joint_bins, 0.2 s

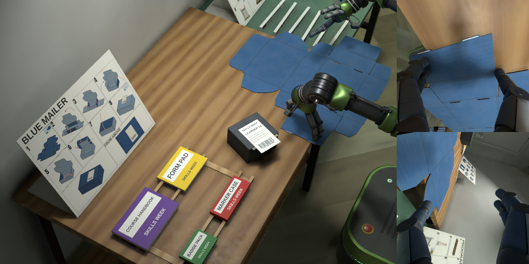R joints 21 7 82 49 -74 -104, 591 -185 90, 42 91 -4, -29 18 94, 119, tips 0 -69 146, 12 67 147, -12 67 147. L joints 8 -6 109 24 -73 150, 466 224 16, -7 -8 -99, 92 -39 -4, 120, tips 0 69 145, 12 -68 146, -12 -67 147. Torso joints 616. Base. Camera 126 1470 1444, 33 -56 -76, -86 -51 0

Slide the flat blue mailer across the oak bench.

125 136 118 128 132 128 241 128 128 128 128 128 128 128 128 128 128 135 121 129 128 129 213 128 128 128 128 129 128 128 128 128 128 118 129 127
